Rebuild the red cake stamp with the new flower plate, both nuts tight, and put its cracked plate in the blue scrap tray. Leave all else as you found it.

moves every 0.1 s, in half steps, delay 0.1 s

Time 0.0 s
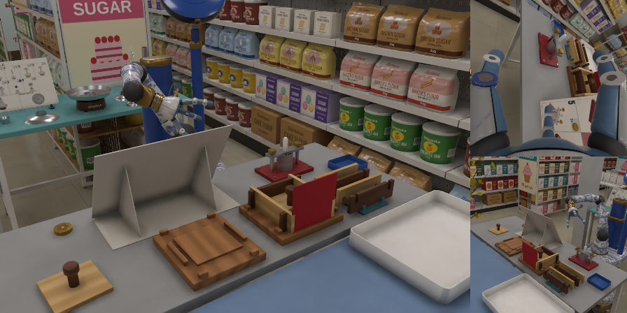C523 R468622613589546506517480404142t500418647i571541647m429541647e397595689

hold
R500498500t500506500i495497500m505497500
Rt500512500i490494500m510494500
R500498500t500511500i490494500m510494500
Rt500509499i491495499m509495499
Rt500506500i491495500m509495500
Rt500505500i490495500m510495500
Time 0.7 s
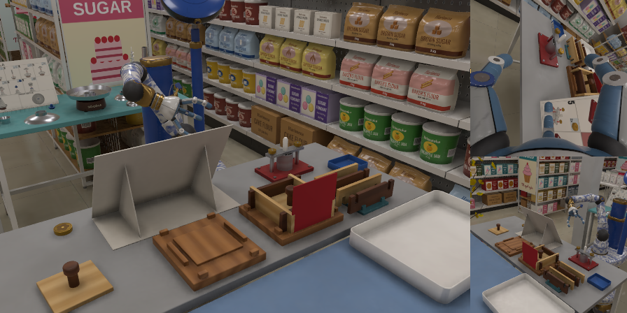C523 R468621613589546506517480403117t500433647i558533647m442533647e397595689

Rt500506500i490494500m510494500
Rt500507500i490494500m510494500
R500494500t500508500i490494500m510494500
R500484500t500508500i490494500m510494500e500486500
R500474500t500508500i490494500m510494500e500472500
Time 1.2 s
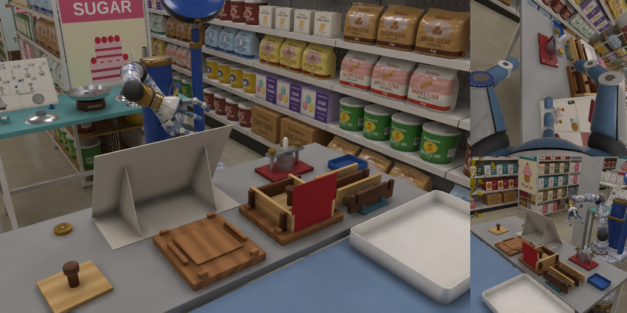C523 R468620613589546506517480403088t500443647i543525647m457525647e397594689

R500468500t500508500i490494500m510494500e498464500
R500458500t500508500i489494500m511494500e500460500
R500450500t500511500i489494500m511494500e502458500
R500448500t500512500i495497500m505497500e504456500
R500456500t500512500i496497500m504497500e502458500
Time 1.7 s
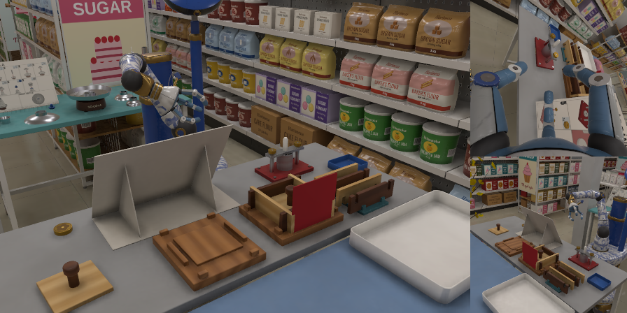C523 R468609612589546506517480403054t500457647i527516647m473516647e397583689

R500460500t500512500e500460500
R500462500t500508498i487493496m513493496e498460500
R500460500t500519492i473485486m527485486e498460500
R500458500t500502500i502501500m499501500e500460500
R502460500e500460500
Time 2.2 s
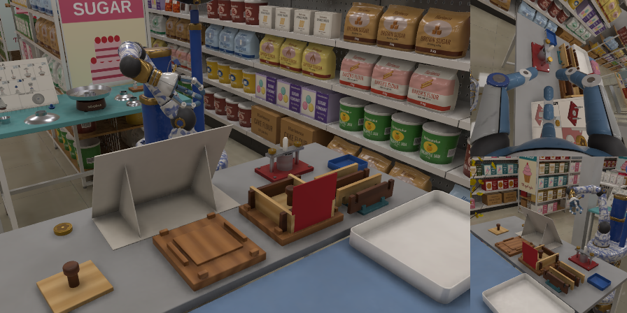C523 R468598612589546506517480403012t500479642i509505640m491505640e397572689

R502460500e500460500
R500460500e500460500
R500462500e500460500
R500460500e500460500
R500458500e500460500
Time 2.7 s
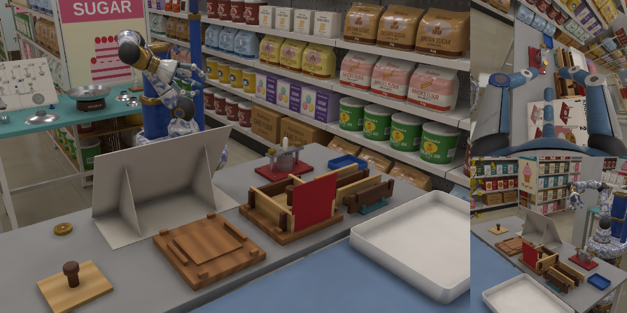C523 R468587613589546506517480403039t500472646i524514646m477514646e397561689

R500458500e500460500
R500460500e500460500
R500462500e498460500
R500458500e500458500
R500460500e500458500
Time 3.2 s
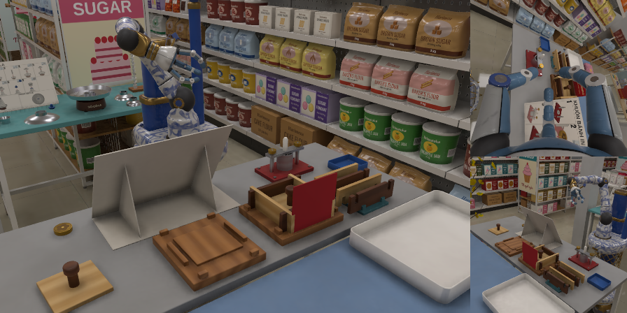C523 R468576613589546506517480403039t500472646i524514646m477514646e397550689

R500458500e500458500
R500458500e498458500
R500466500e498458500
R500476500e498466500
R500486500e498482500
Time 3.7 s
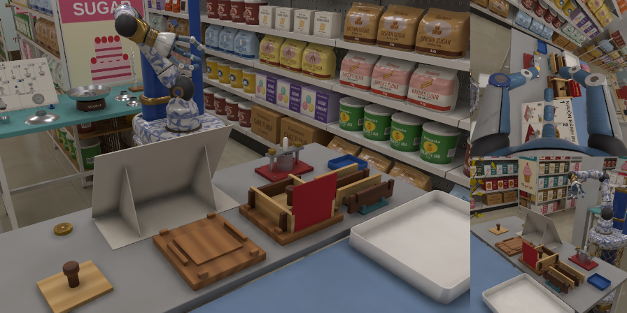C523 R468566613589546506517480404039t500472646i524514646m477514646e397539689

hold
hold
hold
R502500500502502502500
R508500500506506506500e510494504
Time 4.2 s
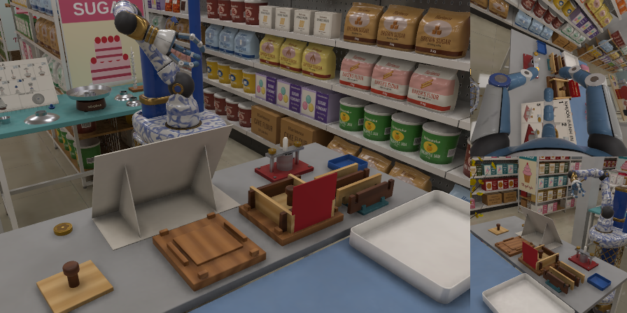C523 R468565613588547506516481403039t500472646i524514646m477514646e397538689

R518502500510512512500e518490508
R526504499516520518500e528484513
R534510499521528527500e542476517
R542514495525534531500e552472517
R548522491527542533500e560472518
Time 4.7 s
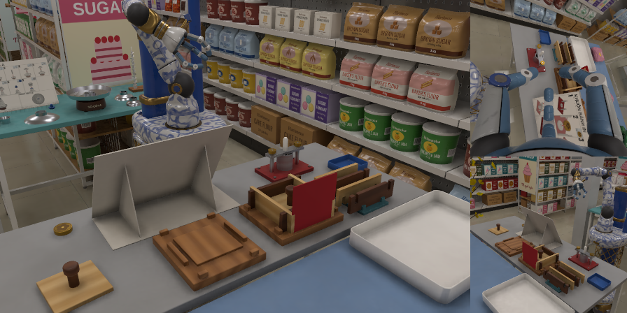C523 R476567612578563497497498400039t500472646i524514646m477514646e406533693

R552530487527550533500e568474516
R556540485527558531500e574474512
R559550482525562529500
R559560478523564527500
R557568475521564523500
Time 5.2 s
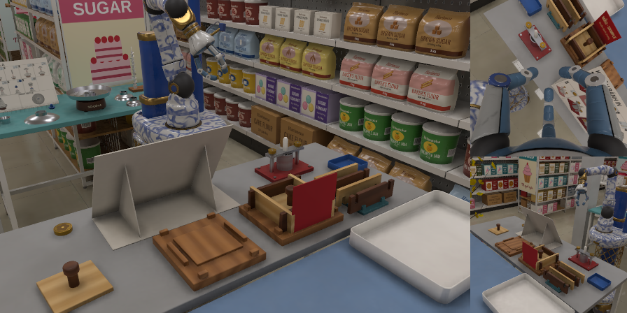C523 R490580607549585480444514418039t500472646i524514646m476514646e427526694

R555574477518564516500
R551576479516560512500e571494474
R547576481514556508500e567498470
R542576485510552504500e555500465
R538566491508542502500
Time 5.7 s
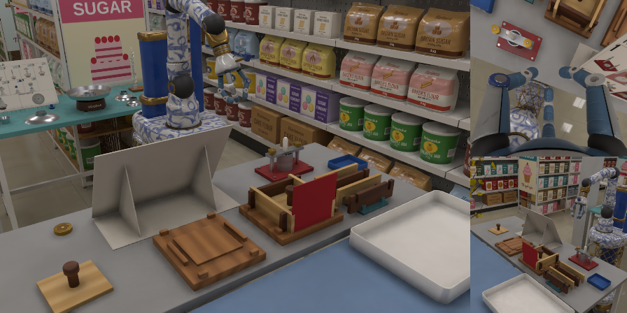C523 R503601601526593473409514462039t500472646i524514646m476514646e445525686

R532558495508536498500
R526548497506530496500
R518534498504520498500
R512520500502512498500
R506510500
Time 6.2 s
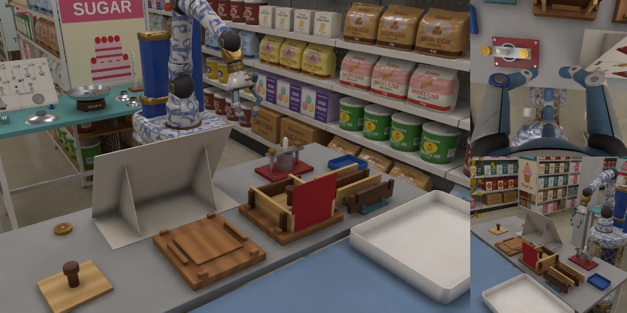C523 R510613600521594472403517486039t500472646i524514646m476514646e452526679

hold
hold
hold
B500501500
B502508499
B506520497
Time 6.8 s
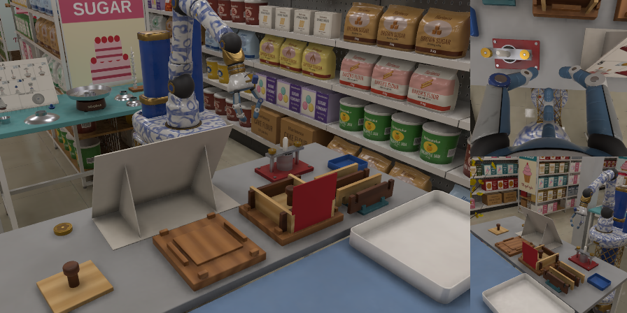C523 R510613600521594472403518486039t500472646i524514646m476514646e453526680

B510533495
B513543494
B515550493
B516553492
B515551492
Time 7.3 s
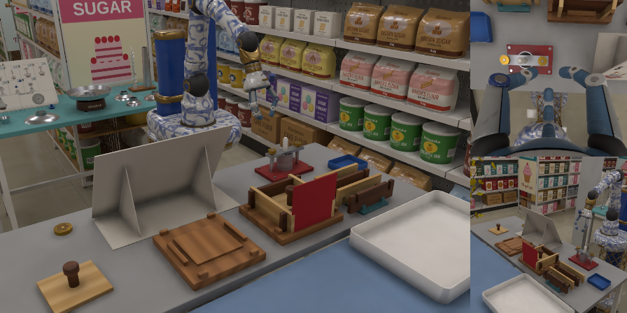C523 R529613606520594472402517488039t500472646i524514646m476514646e476526687

B514547493
B511539494
B508527496
B504514498
hold
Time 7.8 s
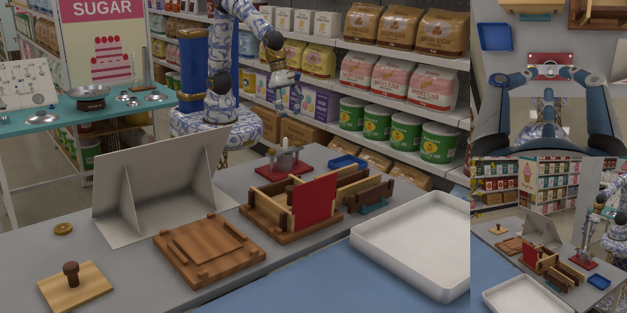C523 R547613611519594471402517490039t500472646i524514646m476514646e493526693

hold
hold
R504506502504506500500
R508514506510514502500
R518528510518524502500
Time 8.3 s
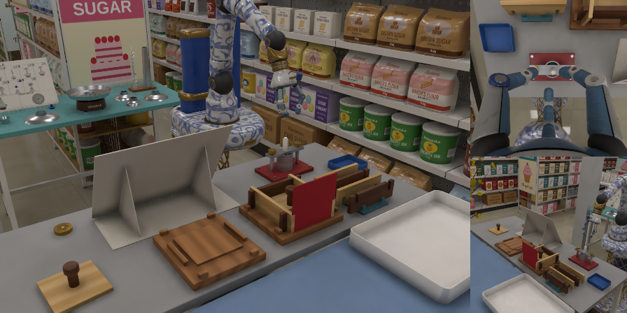C523 R548614612518595474402517496039t500472646i524514646m476514646e494526692

R526542513526536505500
R532554519532548509500
R535562521534554511500
R532564519530546511500
R524560513522534511500
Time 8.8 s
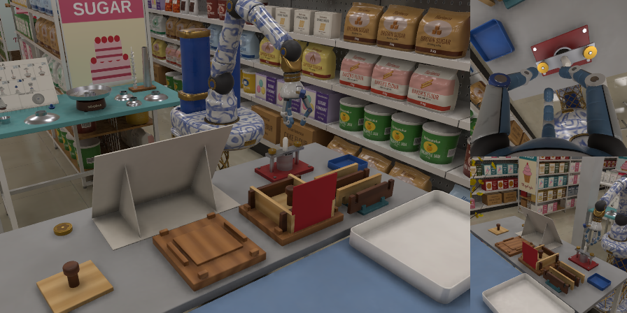C523 R555627617504600493407507536039t500472646i524514646m476514646e509532679

R512544506510518506500
R502528502502506502500
R498514502
hold
hold
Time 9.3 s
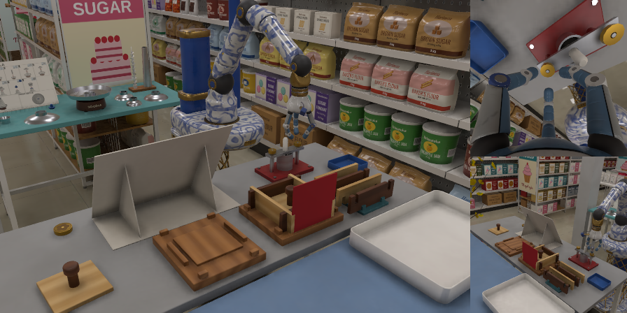C523 R557636618500600500412500547039t500472646i524514646m476514646e514535676

hold
hold
R502512498
R504526498t500504499i495498499m504497499
R502532498502496500500t500502500i499500500m501499500
R500528500i498499500m502499500
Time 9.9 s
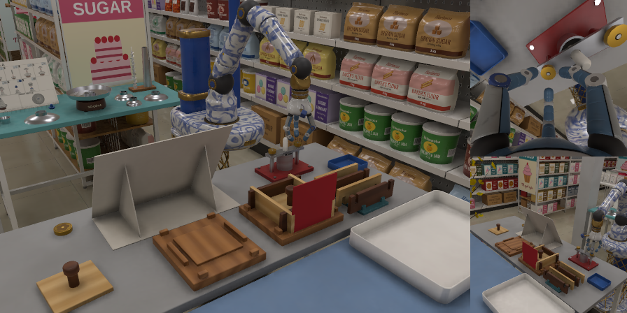C523 R557640618500600500411500546036t500474646i522513646m478513646e515536674

R500518500500500498500t500504499i495497498m506497498
R500506500500504498500t500509497i490494496m511494496
R498500500500504500500t500510496i489493495m512493494
Rt500508498i490494496m510494496
Rt500502500i495498499m505497499
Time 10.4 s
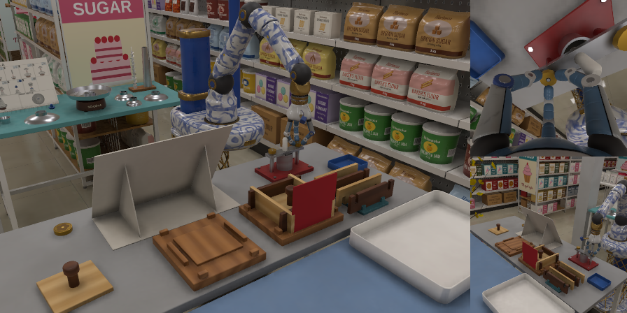C523 R557643618500600500412500547022t500480644i517509644m484509644e516537673

Rt500500501i498499500m501499500
Ri499499500
Rt500501500
R502504500500494500500t500501499m501499500
R502504500500470500500
R502502500498426498500
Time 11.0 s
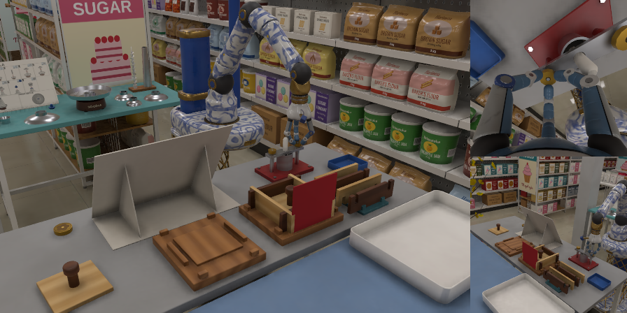C523 R557643618500600500410500543021t500481645i516510644m484509644e516537673

R500502500498394498500i500497500
R500502500498382500500m502500500
R502502500500378500500m502501500
R502502500500378498500
R502502500500380498500m501501500
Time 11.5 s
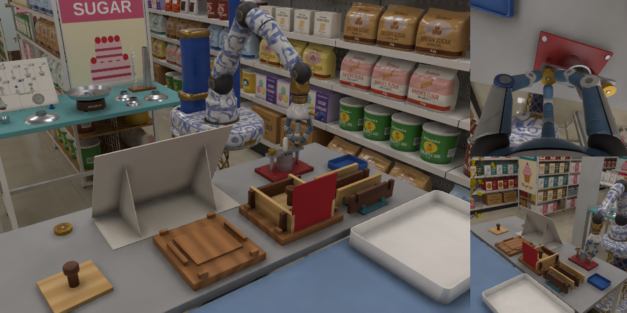C523 R557643618500600500415500448021t500481644i516510645m485508644e511537670

R502502500498378498500i500496499
R502502500498380498500
R500502500500380500500i498500499m502500499e477504477
R500502500500378500500t500501500i497502500m504499499
R500502500500380498500i497500499
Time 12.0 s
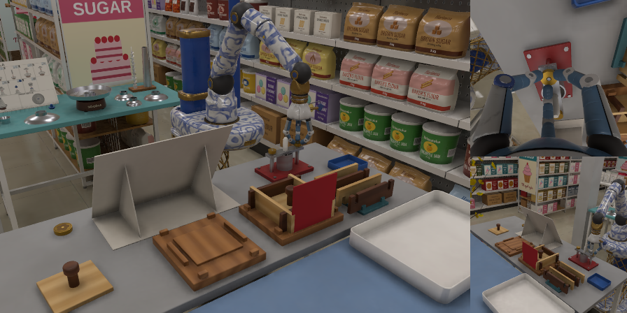C523 R557643618500600500511500401021t500481644i516509644m484507644e506537665

R502502500500380498500i498499500m504500500
R502502500498378498500t500501500
R502502502498380498500
R500502502500380500500i497498499
R500502502500380500500t500502500m505501499
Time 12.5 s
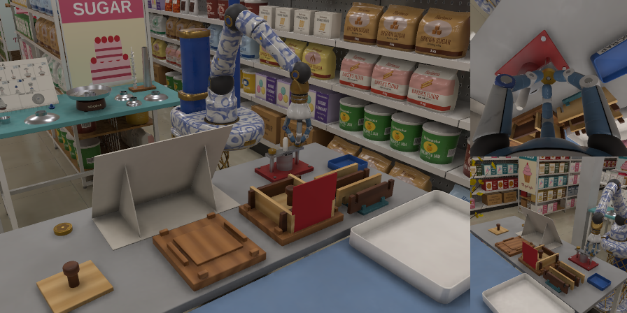C523 R557643618501600500594499466020t500482644i515509645m483506645e501538661

R500502502498378500500
R500502502498380500500e475514473
R500502502500382500500t500502500i496497499m506500499
R500502500500380500500t500503499i495497498m507499498
R500502500498378500500i494496497m508499497
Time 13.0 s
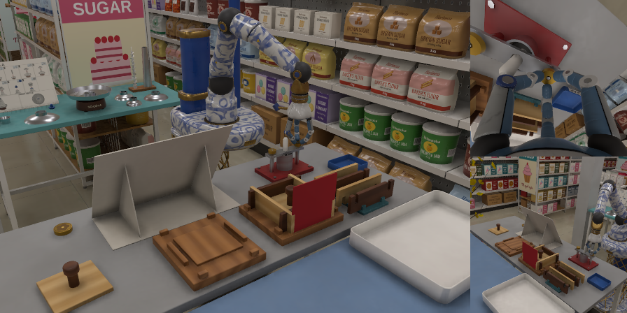C523 R557642618500600500571500570017t500484645i515509645m484506645e495542654

R500504500498380498500t500504498i493496496m509498496
R498504500500380498500i492495496m509498496
R498502500500402500500t500502499i493496497
R500500500t500497501i498499499m503502499
R500498500500514500500t500492502i505502501m496506501
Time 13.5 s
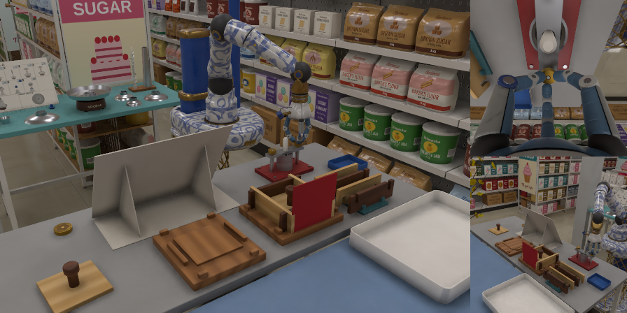C523 R557642618500600501482499598016t500485644i515509645m485505645e490546648

R502494500500572500500t500489503i507504502m493507502
R502494502500606500500i507504502m492506502
R502496502502618502500m495503501e521482525
R500498500502620502500t500499500
R500500498502618502500
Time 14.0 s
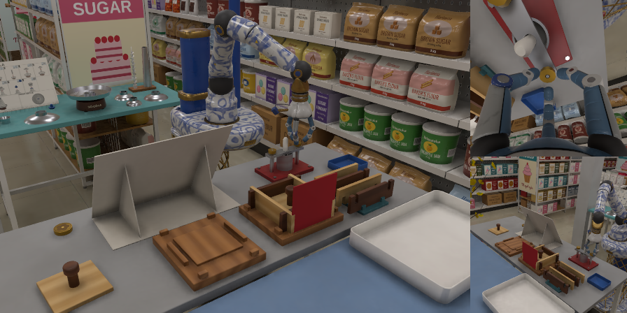C523 R557642618500600500567500574035t500474647i522512646m478513646e495541655

R500500500502618500500
R500500500502618500500
R500500500502616502500
R500500500502618502500
R500498500500618502500
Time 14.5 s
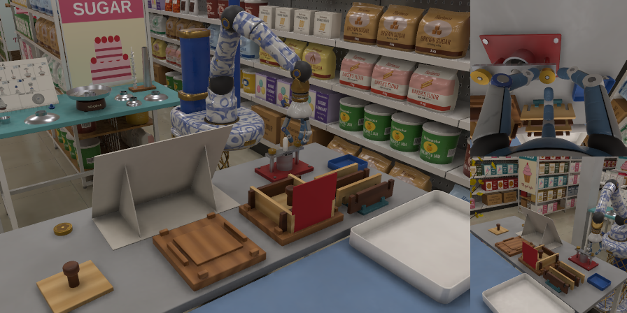C523 R558642618500600501599500484035t500475646i522512646m477513646e501538661

R498500500500618502500
R500500500502618500500e514496512
R500500500502618500500
R500500500502620500500
R500500500502618502500
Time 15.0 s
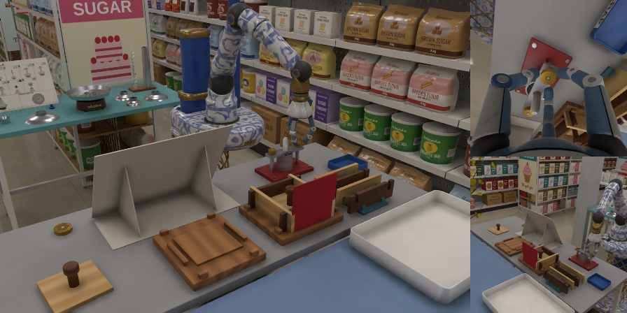C523 R557641618500600501528500404035t500475646i522512646m477513646e506537666

R500500500502618502500
R500500500500618502500
R500500500500620502500
R500500500500618500500
R498500500500620500500
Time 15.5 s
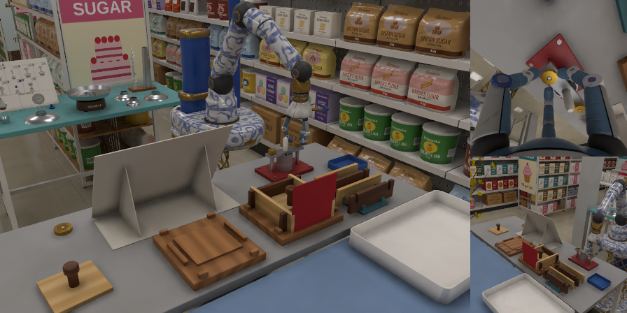C523 R558641618500600500426500433035t500475646i522512646m477513646e511536670

R498502500502620502500e512500508
R498506500502620502500t500505500i496498500m504498500
R498510498502618502500
R498508500500594500500t500505500i496498500m504498500
R500504498500548500500i496498500m504498500
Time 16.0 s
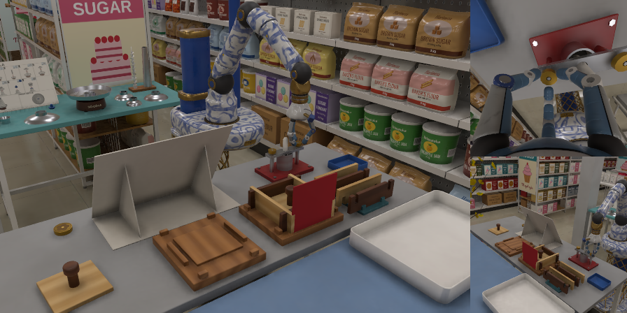C523 R557643618500600500409500542027t500479647i519511647m481511646e515537673

R500500500t500499500i500501500m504498500
Rt500502499i498499499m501499499
Rt500506498i492496497m506496497
R500500500500498500500t500509497i489494495m509494495
R500500500500494500500
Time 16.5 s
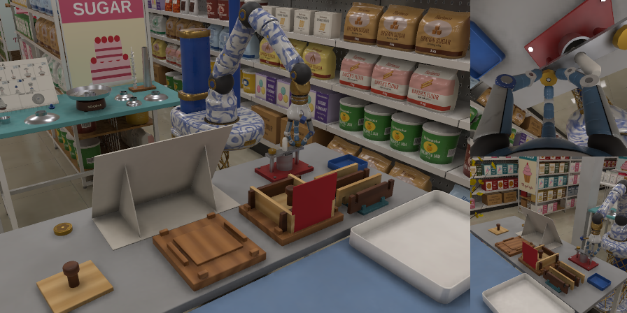C523 R557643618500600501412500547025t500480646i518510647m483511646e516537673

R500500500498470500500
R500498500498426500500
R500498500500394498500
R500498500500382498500t500508496i489493494m511495495
R500498500498380498500t500509496i488492494m512494495
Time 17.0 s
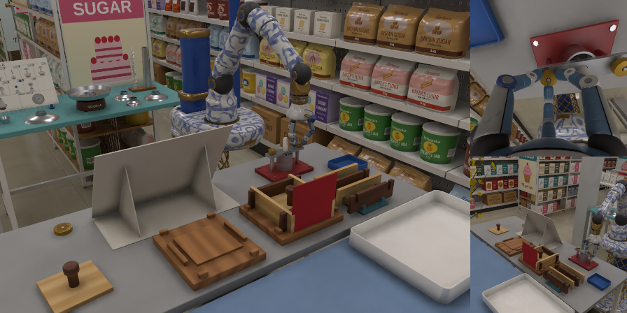C523 R557643618500600501401500489024t500480646i517511646m482510646e513537670

R500498500498382498500t500511495i487491493m513493493
R500498500498382500500
R500498500498380500500
R500498500498380498500m513494494e476502481
R500498500500382498500
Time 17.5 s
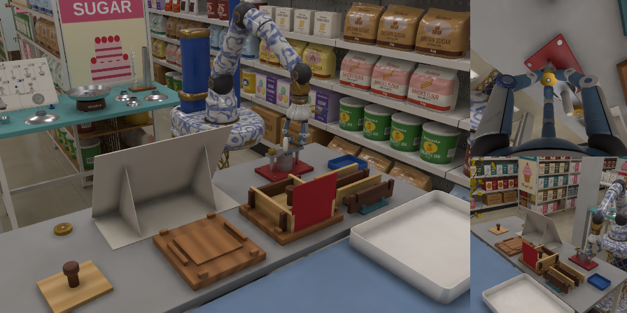C523 R557643618500600500467500406023t500481646i517510646m483510646e508537666

R500498500500382500500
R500498500498380500500
R498498500498380498500
R500498500500382498500
R500496500500382500500
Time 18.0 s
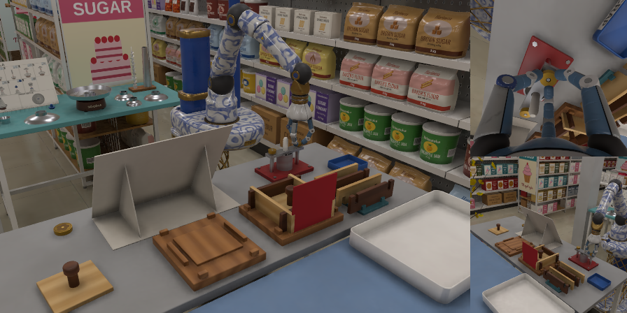C523 R557643618500600500571500430023t500481646i517510646m483510646e503538662

R500496500498384498500e475508479
R500498500498382498500
R500498500498382498500
R500498500498382500500
R500496500498382500500
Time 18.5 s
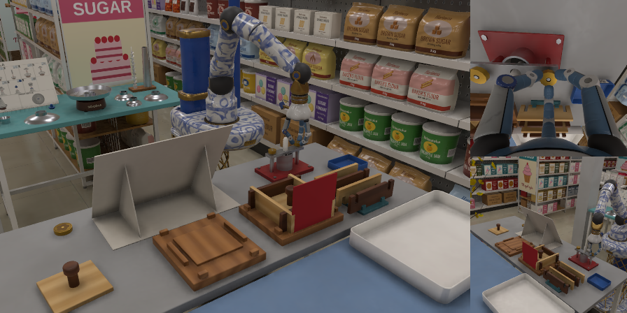C523 R557643618500600500594500533023t500481646i517510646m483510646e497540656

R500496500500382500500
R500498500500382498500
R500498500498382498500e471520469
R500502500498380500500t500504499i494496498m504496498
R500502500498406500500t500501499i495497498m504497498
